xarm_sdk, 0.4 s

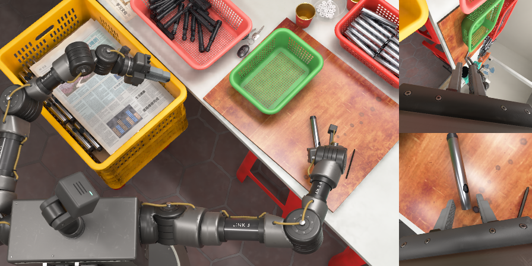R 344 -745 40, 40 3 -91, 6 -100 -1, 42. L 553 -239 217, -7 -86 -50, 21 -50 84, 14. Camera -242 -405 1867, 34 3 -94, -1 -100 -4
right.set_servo_cartesian([344.2, -745.1, 40.3, -179.7, -23.8, 3.4])
right.set_gripper_position(328)
left.set_servo_cartesian([553.1, -238.9, 217.2, 120.7, 12.6, 2.7])
left.set_gripper_position(109)

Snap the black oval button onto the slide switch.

right.set_servo_cartesian([346.8, -744.3, 28.0, -179.7, -23.9, 3.4])
left.set_servo_cartesian([552.9, -238.8, 217.4, 120.7, 12.6, 2.7])
left.set_gripper_position(82)
